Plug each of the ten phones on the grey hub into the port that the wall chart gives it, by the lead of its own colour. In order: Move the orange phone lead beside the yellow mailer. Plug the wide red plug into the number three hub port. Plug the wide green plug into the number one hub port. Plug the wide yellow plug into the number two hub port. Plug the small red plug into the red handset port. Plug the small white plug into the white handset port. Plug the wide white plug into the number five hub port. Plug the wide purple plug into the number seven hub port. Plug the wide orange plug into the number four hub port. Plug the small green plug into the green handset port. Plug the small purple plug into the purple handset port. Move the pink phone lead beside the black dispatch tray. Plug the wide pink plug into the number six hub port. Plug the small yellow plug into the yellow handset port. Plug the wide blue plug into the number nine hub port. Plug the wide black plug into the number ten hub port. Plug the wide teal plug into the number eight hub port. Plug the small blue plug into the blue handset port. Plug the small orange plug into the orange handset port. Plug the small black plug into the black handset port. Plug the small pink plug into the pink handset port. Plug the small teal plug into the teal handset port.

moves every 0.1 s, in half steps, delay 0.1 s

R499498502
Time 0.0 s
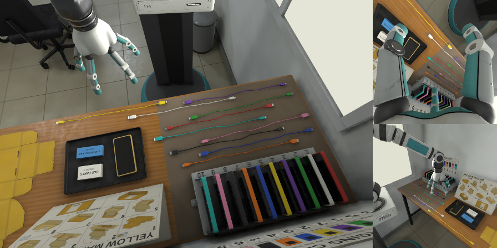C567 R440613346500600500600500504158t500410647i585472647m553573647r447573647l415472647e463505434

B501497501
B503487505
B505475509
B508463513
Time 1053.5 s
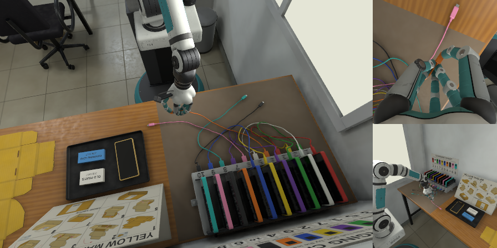C567 R490673337489596474532529590000t500491647i535488646m504502649r495508648l491497648e467557435

R524478471471476493500
R526480471472476495500
R529480468472476495500
R531482468473476492500
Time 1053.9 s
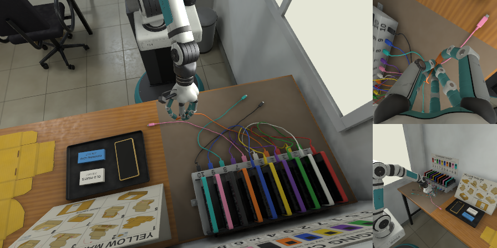C567 R496669330499588453517546587000t500491647i535488646m504502649r495508648l491497648e467556438

R534484469473474492500
R534488471474474494500
R539492474476474494500
R543492475477472491500
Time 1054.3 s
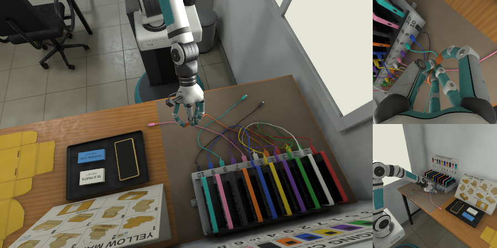C567 R504666323512579440505560580000t500491647i535488646m504502649r495508648l491497648e467556438

R544494477477472491500
R544496477477472491500
R546498478477472491500
R549500480477472489500
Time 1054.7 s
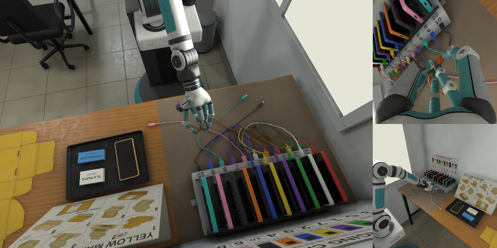C567 R516665316532565431492574567000t500491647i535488646m504502649r495508648l491497648e469558432

R549502480477472489500
R549504480479472489500
R548504478478472487500
R547504474478472487500
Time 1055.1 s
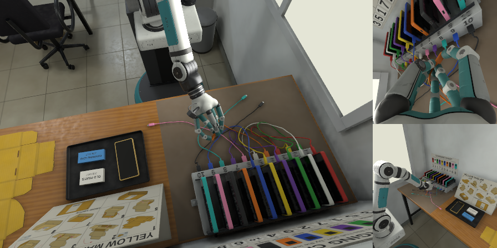C567 R528665311551551430486585551000t500491648i535488646m504502649r495508648l491497648e472563422

R544508469478472485500
R538510464478474485500
R534512461476476485500
R529512458475478483500
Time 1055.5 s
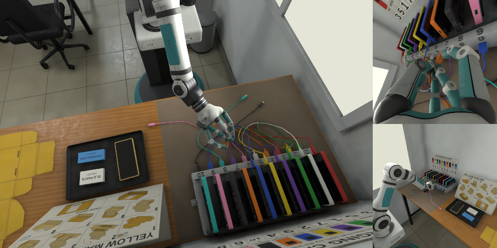C567 R538667304569533436486593533000t500491648i535488646m504502649r495508648l491497648e474572408

R522514457480484486500
R521512458485488491500
R517508467490494494500
R509504479
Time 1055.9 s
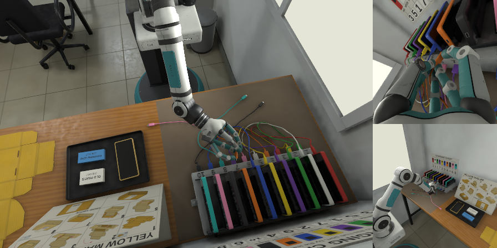C567 R544670295578519441491598519000t500491648i535488646m504502649r495508648l491497648e476583397

R502500493
hold
hold
R498498500
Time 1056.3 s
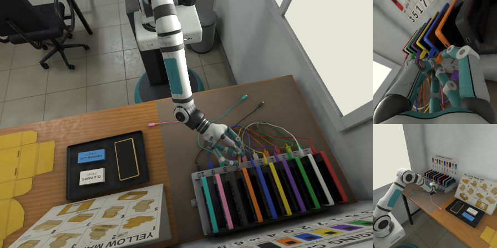C567 R545670293578518440492598518000t500491648i535488646m504502649r495508648l491497648e476584396

hold
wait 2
R499498496501500494500
R502498491500500490500
R501500487499500488500
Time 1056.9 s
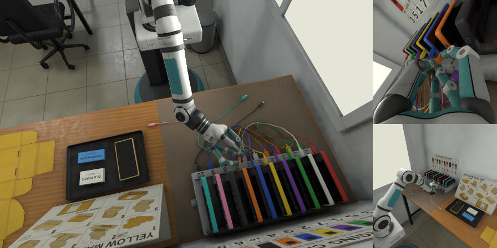C567 R545670292579516440494598519000t500491648i535488646m504502649r495508648l491497648e477586395

R501496489499498488500
R500496492
R501498494499500496500
R499498496
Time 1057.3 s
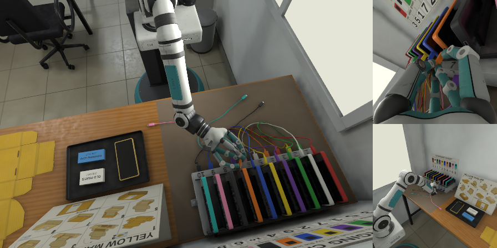C567 R546670289580511441500598518000t500491648i535488646m504502649r495508648l491497648e477589393

R499498496
R499496496
R499498496
hold
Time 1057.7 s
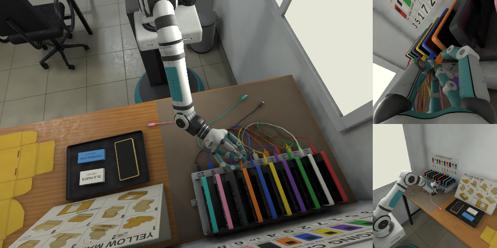C567 R546670289580510441501598518000t500491648i535488646m504502649r495508648l491497648e477589392

hold
R497496497
hold
R498496499
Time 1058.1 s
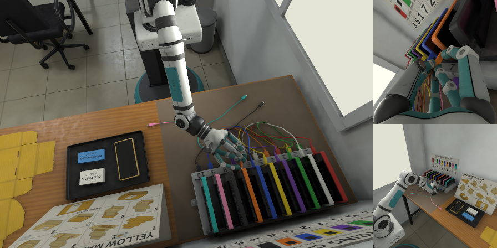C567 R546670288580510441501598518000t500491647i534488646m503501649r494508648l491497648e477589392

R497496503
R495496505
R496496507
R494496508
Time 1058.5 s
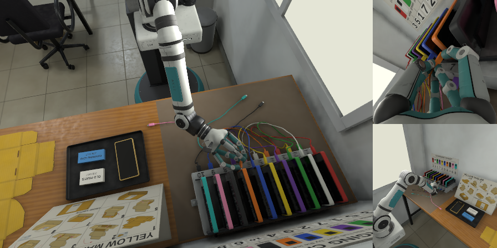C567 R546670289580510441501598518000t500491648i534488646m503501649r495508648l491497648e477589392

hold
R497498503
R499498502
hold
hold
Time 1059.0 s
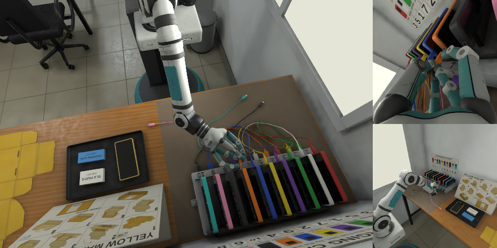C567 R546670290580510441501598518000t500491648i534488646m503501649r495508648l491497648e477588393

hold
R498498500
R500498498
R499498496
R499498496
R499498496
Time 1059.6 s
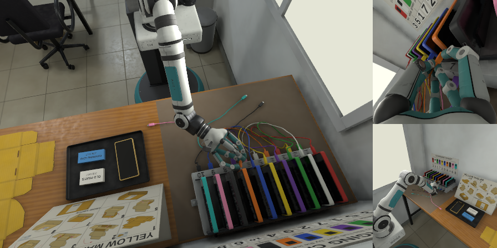C567 R546670289580510441501598518000t500491648i534488646m503501649r495508648l491497648e477589392

R499496494
R499496494t500510494i492504497m490490492r509487491l514504491
Rt500511494i491504497m489489492r509486490l515505491
hold
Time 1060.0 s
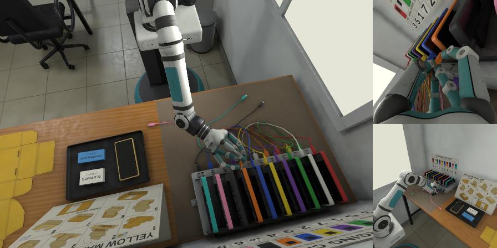C567 R546670288580510441501598518000t500491647i534488646m503501649r495508648l491497648e477589392

hold
R498496499l516504490
R497496503
R495498505
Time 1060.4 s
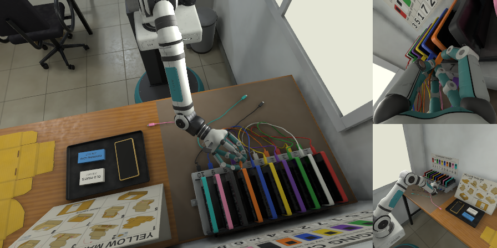C567 R546670288580510441501598518000t500491647i534488646m503501649r495508648l490498648e477589392

R495500505
Rt500510495i493503497m491491493r508488491l514504492
hold
R497498503
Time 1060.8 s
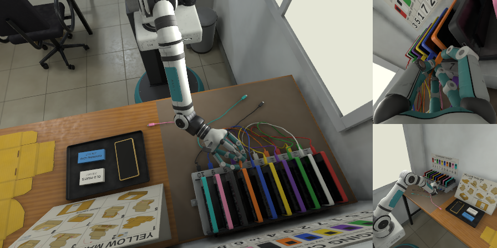C567 R546671289580510441501598518000t500491647i534488646m503501649r495508648l491498648e477589392

hold
hold
hold
hold
R498498500
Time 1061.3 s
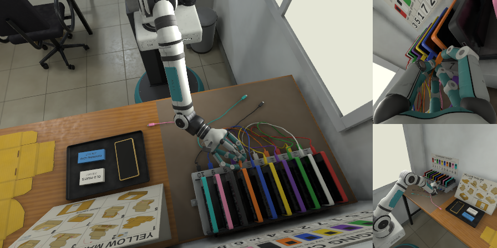C567 R546671289580510441501598518000t500492647i534488646m503501649r495509648l491498648e477589392

R500498498
R499498496t500508496i494502498m492492494r507489493l512503493
R499496494
R499496494m491492494r507488493
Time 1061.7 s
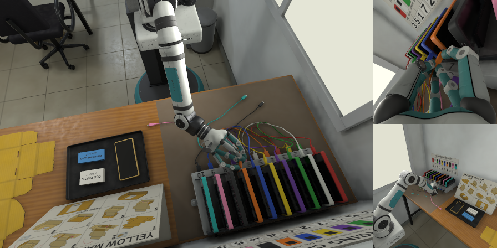C567 R546671288580510441501598518000t500492647i534488646m503501649r495509648l490498648e477589392

Rt500509495i493503498m491490493r508487492l514503492
Rt500510494i491503497m490489492r509486490l515503491
Rm489488491r510485490l516504490
hold
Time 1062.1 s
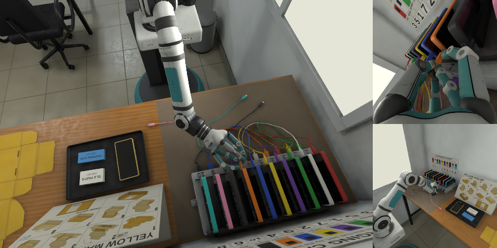C567 R546671288580510441501598518000t500492647i534489646m503501649r495509648l490498648e477590392

Rr509485490
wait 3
R498496499
hold
hold
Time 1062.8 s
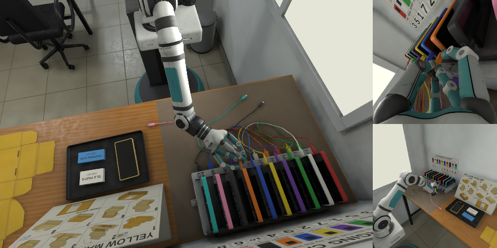C567 R546671288580510441501598518000t500492647i534489646m503501649r495509648l491498648e477590392

R498494499
hold
R499494496
hold
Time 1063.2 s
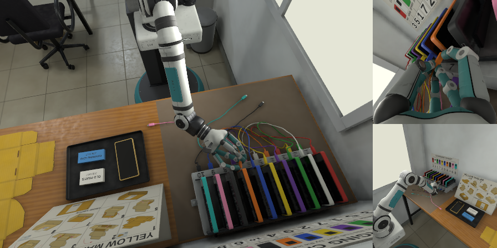C567 R546671288580510441501598518000t500492647i534489646m503501649r495509648l491498648e477590392

hold
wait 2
R497494495502498501500
R497492495507496502500
R495492495509494502500
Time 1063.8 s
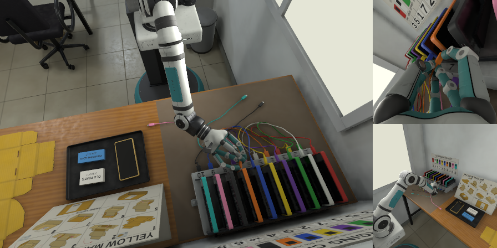C567 R546671288581511442500598519000t500492647i533489646m503501649r495509648l490498648e477589392

R495492495506494501500
R497492495506494501500
R497492495507494502500
R497494495504496501500
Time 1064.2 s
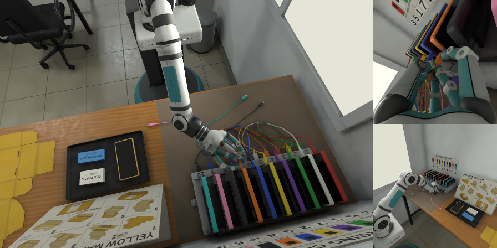C567 R546670288583515446498597524000t500493647i533489646m503501648r495509648l490498648e476589392

hold
hold
R498494499
R499494502
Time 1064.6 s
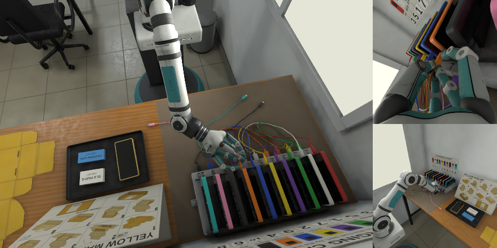C567 R545670288584516448497597526000t500493647i533489646m503501648r495509648l490498648e475589392

R497496505
R497496505
Rt500507496i495502498m492493494r507488492l512503493
hold
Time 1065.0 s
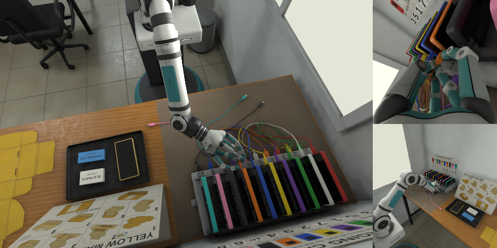C567 R545670289584516447497597526000t500492647i534489646m503500648r495509648l490498648e475588392

hold
hold
R497496503
hold
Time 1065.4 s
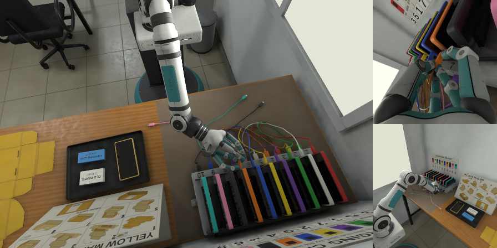C567 R545670289584516448497596526000t500492647i534489646m503500648r496509648l490498648e475588393

R499496502
hold
R498496500
R500496498m492494495
R499498496
